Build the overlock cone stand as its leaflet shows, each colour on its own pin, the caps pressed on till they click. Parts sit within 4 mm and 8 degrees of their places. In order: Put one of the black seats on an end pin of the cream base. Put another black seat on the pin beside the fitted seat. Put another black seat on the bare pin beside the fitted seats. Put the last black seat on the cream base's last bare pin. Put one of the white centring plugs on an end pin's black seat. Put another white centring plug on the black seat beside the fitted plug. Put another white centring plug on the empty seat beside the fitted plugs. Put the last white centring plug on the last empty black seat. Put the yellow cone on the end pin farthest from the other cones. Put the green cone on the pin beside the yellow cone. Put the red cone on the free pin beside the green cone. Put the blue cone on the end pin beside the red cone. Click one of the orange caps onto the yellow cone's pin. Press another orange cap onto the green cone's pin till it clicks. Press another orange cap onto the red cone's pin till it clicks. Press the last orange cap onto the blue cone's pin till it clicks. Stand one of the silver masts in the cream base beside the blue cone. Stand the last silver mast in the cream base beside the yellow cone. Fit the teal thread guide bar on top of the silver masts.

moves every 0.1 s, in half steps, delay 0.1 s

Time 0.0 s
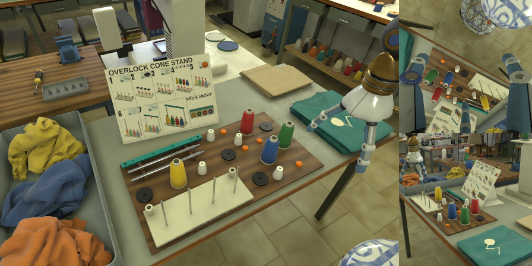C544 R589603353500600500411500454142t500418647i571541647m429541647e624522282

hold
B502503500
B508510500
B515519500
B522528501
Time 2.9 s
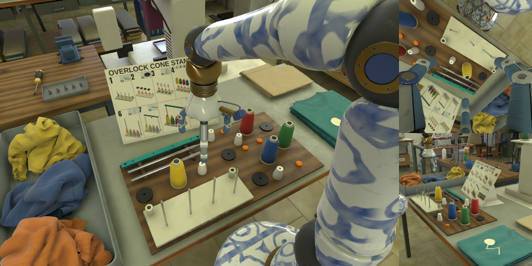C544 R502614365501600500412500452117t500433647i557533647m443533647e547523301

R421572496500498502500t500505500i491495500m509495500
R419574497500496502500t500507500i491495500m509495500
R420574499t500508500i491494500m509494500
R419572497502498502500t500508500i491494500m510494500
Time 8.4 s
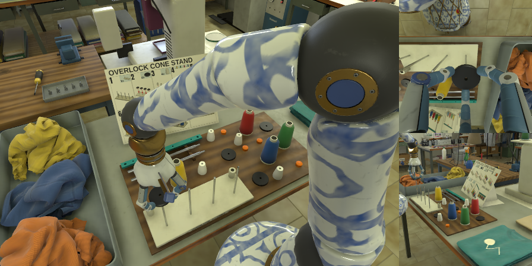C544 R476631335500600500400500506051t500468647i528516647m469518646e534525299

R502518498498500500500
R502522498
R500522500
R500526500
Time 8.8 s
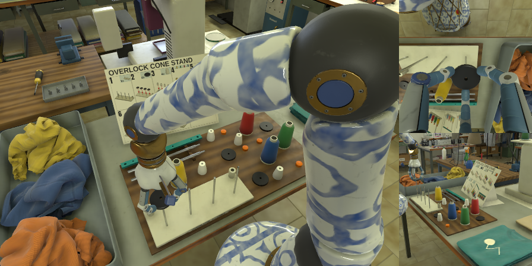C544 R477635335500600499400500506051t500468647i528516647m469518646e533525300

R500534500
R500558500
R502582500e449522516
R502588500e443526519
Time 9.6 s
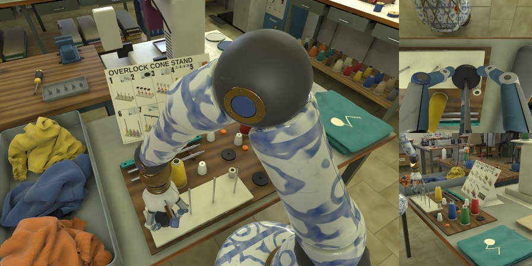C544 R476660335500600498400500506051t500468647i528517647m469518646e517533306

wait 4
Rt500504499i494497498m505497499
Rt500501500i498499500m502499500
Rt500499500i501500500m499500500
Rt500499500i501501500m499501500
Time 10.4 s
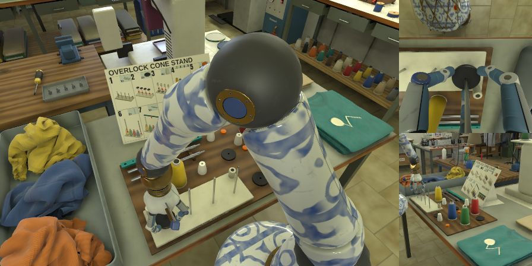C544 R476662335500600498400500506052t500468647i529517647m469518647e515533307

Rt500498500i502501500m498501500
Rt500498500i502501500m498501500
Rt500493500i505503500m495503500
Rt500491500i507504500m494504500
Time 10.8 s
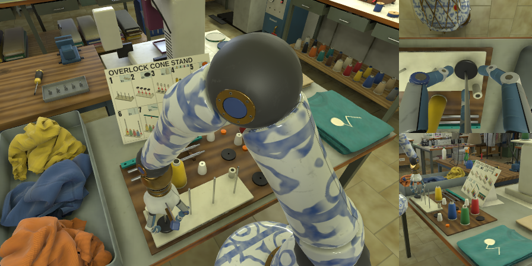C544 R476662335500600499400500506057t500465647i531518647m467519647e515533307

Rm496502500
Rm499501500
R502494500
R500470500
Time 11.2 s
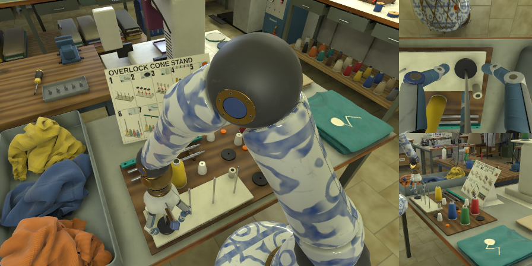C544 R476661335500600498400500506070t500457647i537522647m462522646e516533307

R500440500
R504414502
R511398507
R532400519500504500500
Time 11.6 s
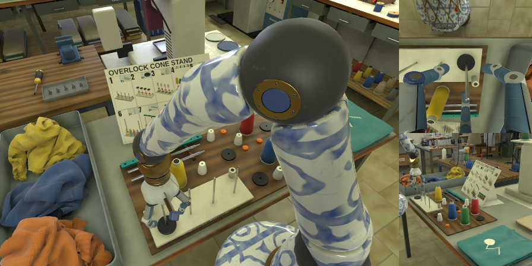C544 R477647335499600499400499505070t500457647i537522647m463522647e523529303

R557418531500508498500
R578444544500510498500
R592468551500512498500
R599480552500514498500
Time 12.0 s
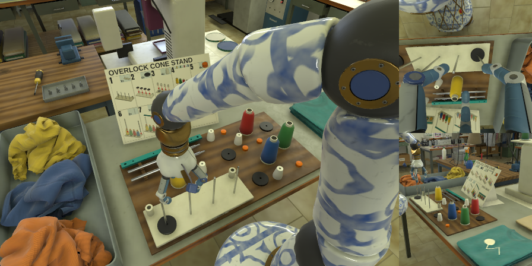C544 R490632342499600499401499511071t500457647i537522647m463522647e540523299

R601484554500514498500
R599488554500512498500
R603492554502512498500
R603496554502514498500
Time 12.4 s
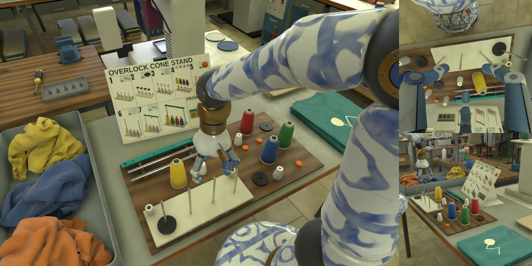C544 R511629354499600499402499520071t500457647i537522647m463522647e549522298

R603500554502514498500
R601508554500514498500
R601514556502514498500
R599526554502512496500
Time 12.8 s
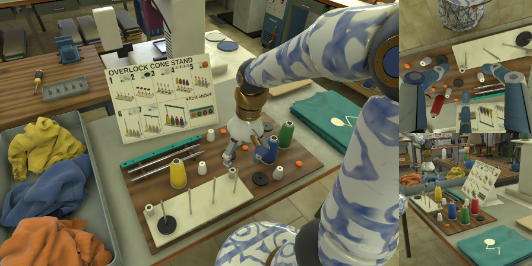C544 R533629365498600499405499530071t500457647i537522647m463522647e551522299

R594540548502512496500
R582562543502512498500
R565582535502508498500e459530584
R540600521502504498500
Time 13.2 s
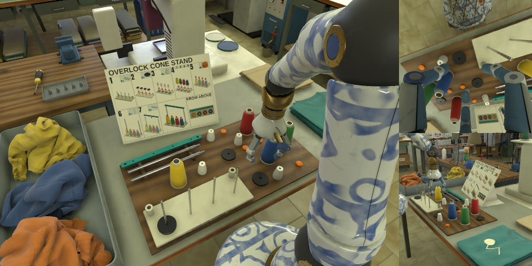C544 R551640375499600499407499538071t500457647i537522647m463522647e546525311

R519606510502502498500
R510596503
R504576500
R500544498
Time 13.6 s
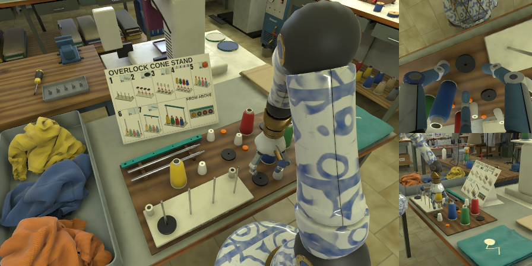C544 R555660378500600499408500539071t500457647i537522647m463522647e540533329

hold
hold
hold
hold
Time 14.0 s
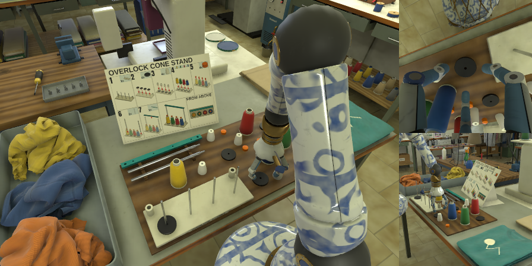C544 R555664378500600500408500539071t500457647i537522647m463522647e539535333

hold
R502518498
R502536498
R500544498
R500542500
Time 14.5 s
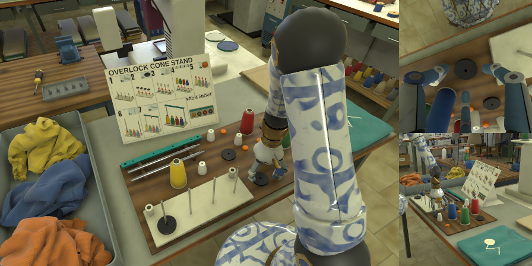C544 R555668377500600500408500539071t500457647i537522647m463522647e539537336

R500532500
R500522500
hold
hold
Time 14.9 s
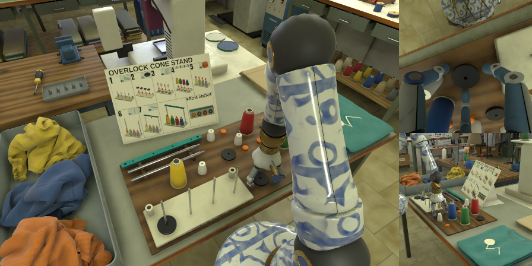C544 R555675377500600500408500539071t500457647i537522647m463522646e540541341

R500502500i500499500
Rm500499500
Rt500503500i498498500m502498500
Rt500509500i493496500m507496500
Rt500512500i490494500m510494500
Rt500513500i490494500m510494500
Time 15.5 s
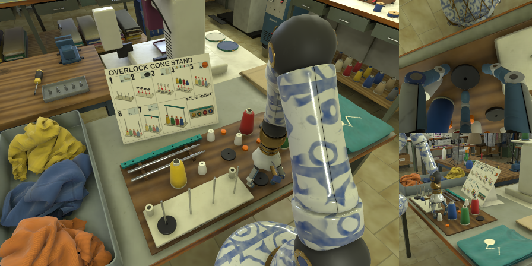C544 R555675377500600500408500539067t500460647i537521647m463521646e541541341

Rt500513500i489494500m510494500
Rt500500499i489494500m500501500
Rt500503499i498498499m502498499
Rt500506497i494496497m507495497
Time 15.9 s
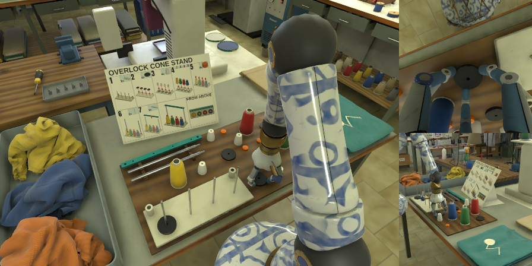C544 R555675377500600500408500539051t500470648i531518648m470518647e541541341

R502500502t500509498i493496497m510494497
R502476500t500507498
R500448500m508494498
R500420500e489462439
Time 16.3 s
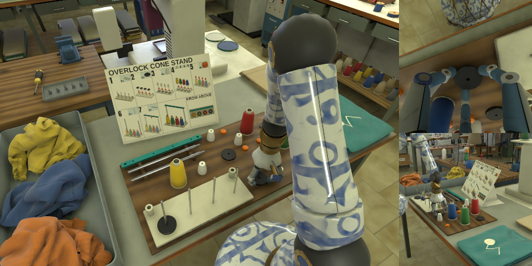C544 R555673377500600500408500539050t500471647i531518647m470518646e540540340

R500404500e494456426
R492396497e505456417
R483396491498498500500e515460416
R469402485498494500500
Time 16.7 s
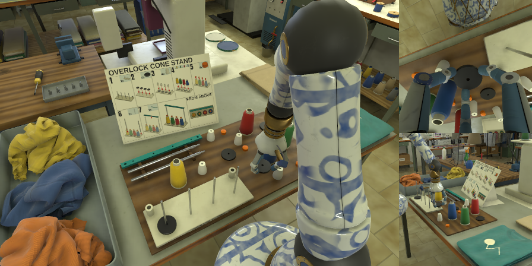C544 R554654377500600501408500539050t500471647i531518647m470518647e540530324

R454412476498492500500
R439426467498490498500
R427438462500488498500
R416454457500486500500
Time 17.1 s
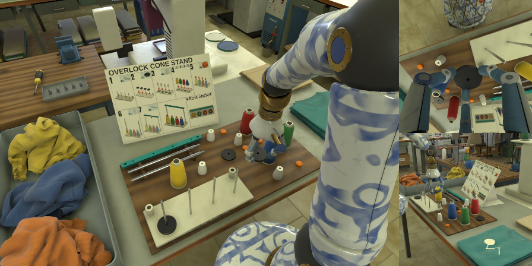C544 R545635372500600500406500534050t500471647i531518647m470518647e547524307

R412470453498486502500
R408484451498486500500i492497498
R406494450498484500500
R404502450498484502500
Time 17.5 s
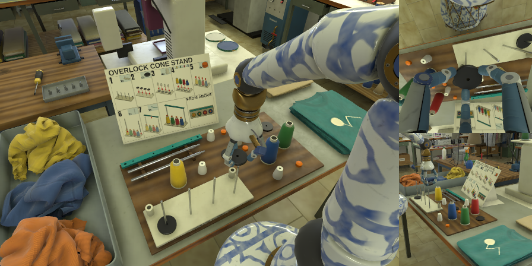C544 R527628362501600501403500524050t500471647i531518647m470518647e552522298

R406510450498484502500
R406514450498484502500
R408516451498484502500
R422514458498488502500
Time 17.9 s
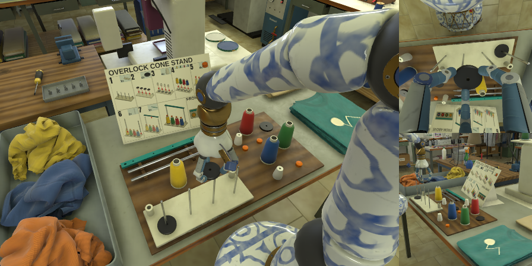C544 R507629351501600500401500513050t500471647i530518646m470517647e549522297

R439512467500490502500
R466506481
R487502493
hold
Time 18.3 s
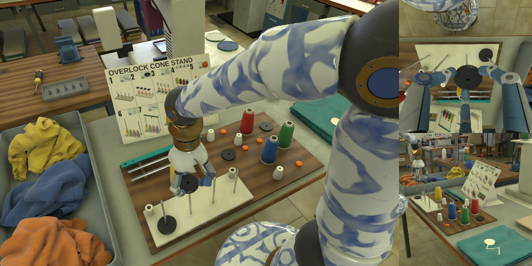C544 R494632344500600501400500506050t500471647i530518646m470517647e543523298

R500500500
hold
R506504500
R510510499
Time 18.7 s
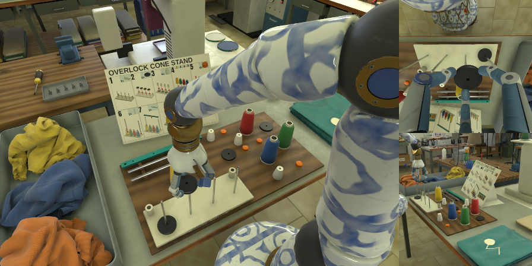C544 R494632344500600500400500506050t500471647i530518646m470517647e543523298

R508510497
R504510498
R500514500
R500518500500500498500
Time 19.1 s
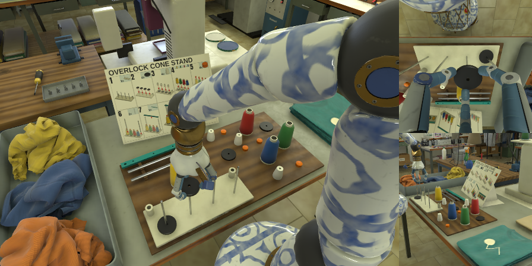C544 R495634344500600500400500506050t500471647i530518646m470517647e543523298

R500526500i494497498
R500536500
R502560500
R502582500
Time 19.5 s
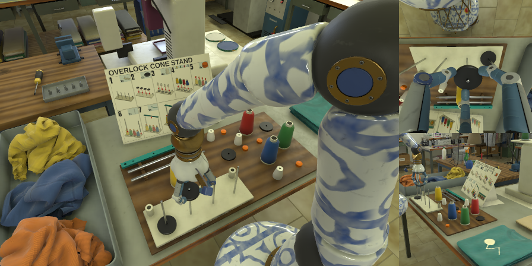C544 R495641344501600500400501506050t500471647i530519646m469517647e539524300

R502588500
R502578498e440526531
R502556498
R502534498
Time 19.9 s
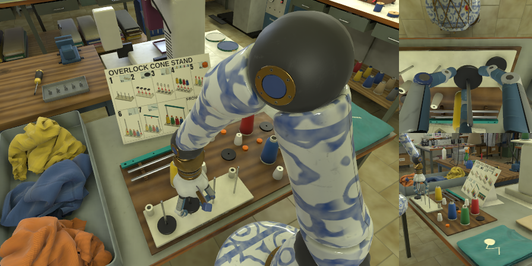C544 R495659344501600500400501506050t500471647i530519646m469517647e526529307

R502514500
hold
Ri494496499m510495497
hold
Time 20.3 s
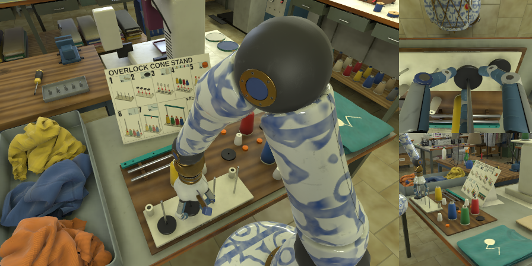C544 R495662344500600500400500506050t500472647i530519646m469517647e523530309

Rt500504499i496497499m507496498
R500500498t500501500i498499500m502498500
Rt500499500i500501500m499500500
Rt500499500i501501500m499500500
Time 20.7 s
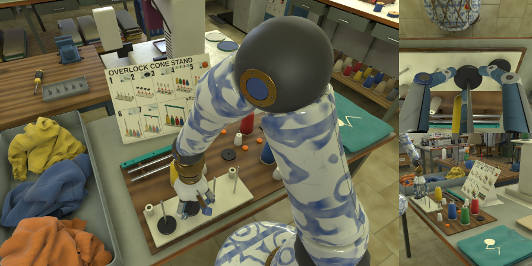C544 R495662344500600500400500506051t500471647i530519647m468518647e523530309

Rt500498500i502501500m499501500
Rt500497500i503501500m498501500
Rt500493500i505502500m496503500
Rt500488500i508504500m493504500
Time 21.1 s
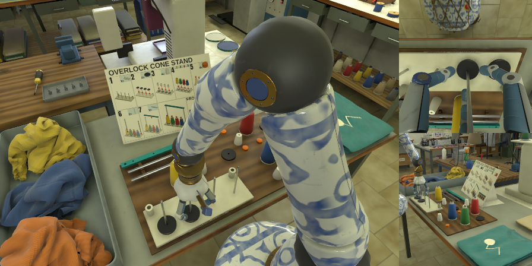C544 R495662343501600500400501506056t500468647i533520647m467519647e523530309

Ri506502500m496503500
Ri502500500m499501500
hold
hold
R500496500
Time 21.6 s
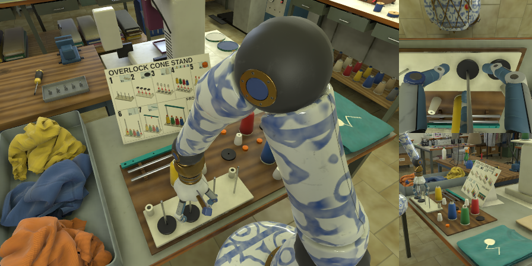C544 R495662344500600500400500506071t500457647i538522647m462522647e523530309

R500472500
R500444500
R500418502
R504404506
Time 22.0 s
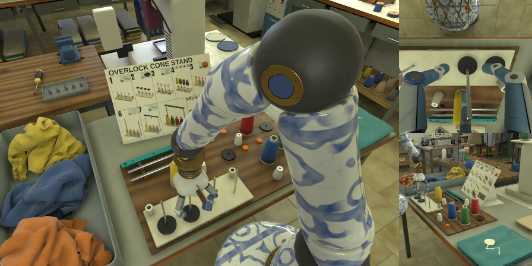C544 R495653343500600500400500506070t500457647i538522647m463522647e527528306

R512400521
R521408540
R533428563
R545456581
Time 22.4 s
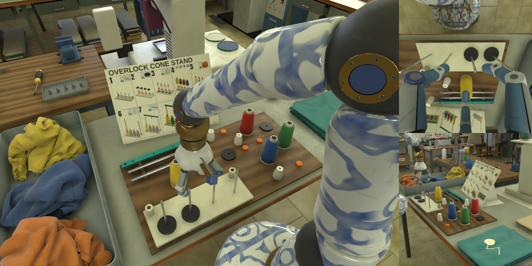C544 R499633350500600500400500506070t500457647i538522647m463522647e541523300

R550490590
R552516592500500500500
R549536588
R549550584
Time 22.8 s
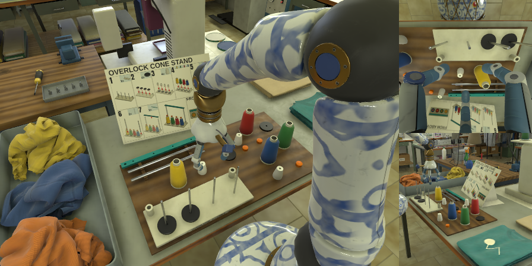C544 R509632368500600499400500506070t500457647i538522647m463522647e539525306

R545558581
R543564579e462540573
R542568577
R542570575
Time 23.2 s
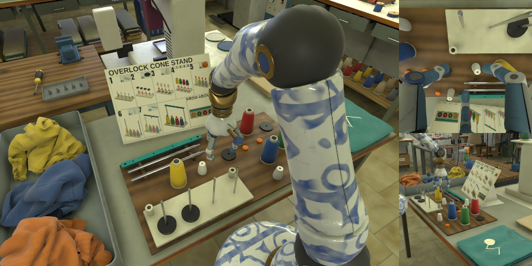C544 R518645386500600499400500506070t500457647i538522647m463522647e531531321

R542570573
R540568571
R535558559
R528546548
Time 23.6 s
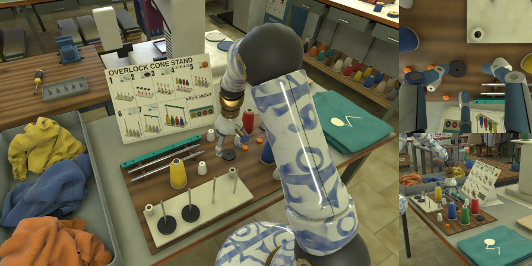C544 R527659401500600499400500506070t500457647i538522647m463522647e528542338

R514526527
hold
hold
R500500498
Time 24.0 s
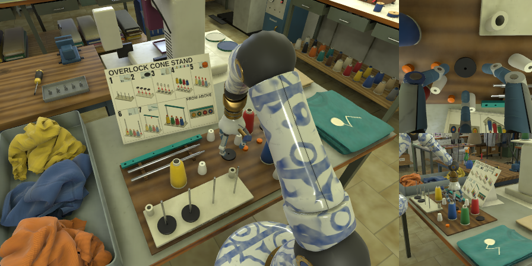C544 R529664406500600500400500506070t500457647i538522647m463522647e529548345

R500504500
R502518500
R502532500
R502540500
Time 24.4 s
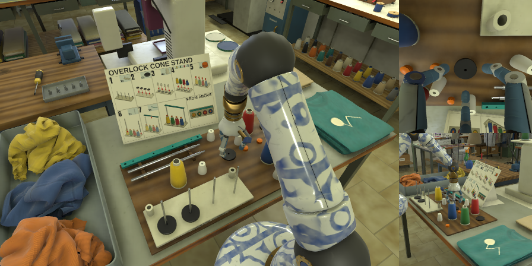C544 R529667406500600500400500506070t500457647i538522647m463522647e529549345

R500540498
R500532498
R500522498
R500510500
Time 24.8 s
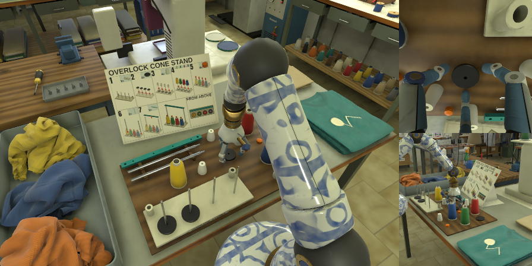C544 R530674406500600500400500506070t500457647i538522647m463522647e528553349

hold
hold
Rt500506500i495497500m505497500
Rt500512500i490494500m510494500
Rt500513500i490494500m511494500
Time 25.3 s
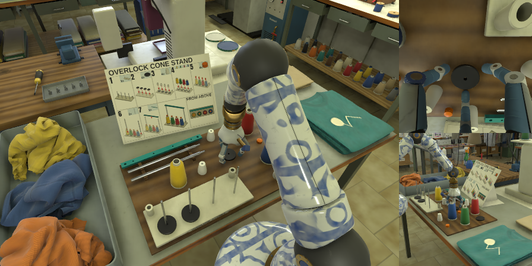C544 R529675406500600501400500506067t500460647i536521647m463521647e528553350

Rt500513500i489494500m511494500
Rt500501499i496498500m512493499
Rt500503499i497498499m504497499
Rt500506497i493495497m509495497
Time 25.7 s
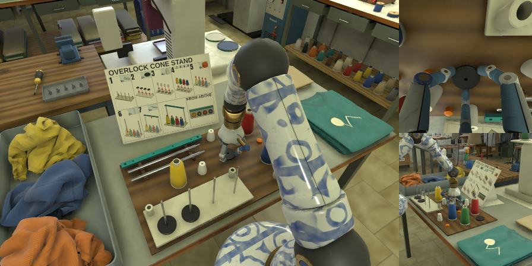C544 R529674406500600501400500506052t500468647i529517647m468519648e528553349

Rt500508498i492495497
R502490498
R502466498m509495497
R498436494t500506498e497468468
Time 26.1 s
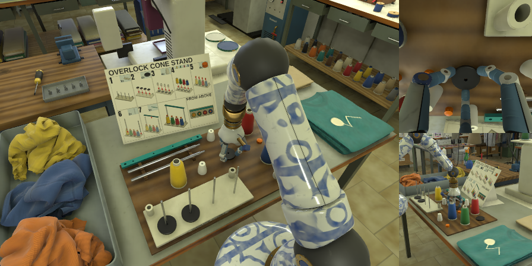C544 R530673406500600501400500506051t500470647i529517647m468519647e528553349

R495416484e498454454
R489410469e503446442
R484414453e507444433
R477424438e508446427
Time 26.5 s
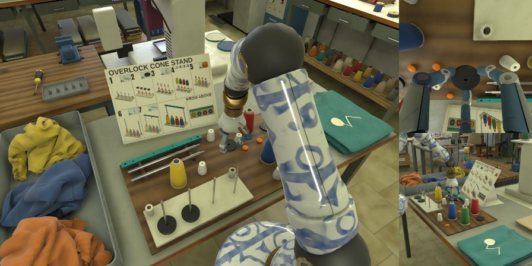C544 R528656401500600501400500506051t500470647i529517647m469518647e529543339

R474434426e512448421
R473442420
R471448418
R469452414
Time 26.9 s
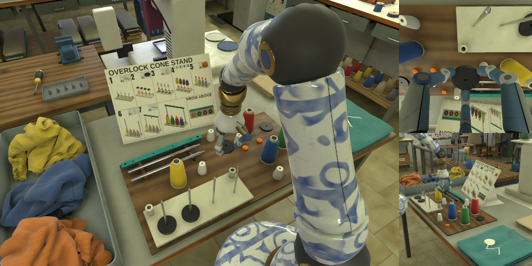C544 R523642385500600501400500506051t500470647i529517647m469518647e532532323

R468456410
R468464408
R468472406
R469480414
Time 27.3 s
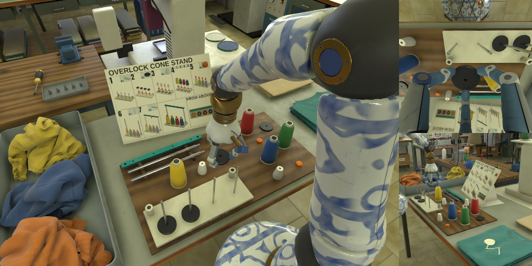C544 R516634366500600501400500506051t500470647i529517647m469518647e541524306

R476490430
R484498453
R492500479
R498498494
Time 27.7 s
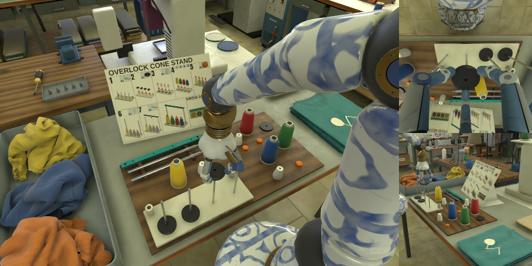C544 R512632353500600501400500506051t500470647i529517647m469518647e549522298

hold
R500500500498500500500
hold
hold
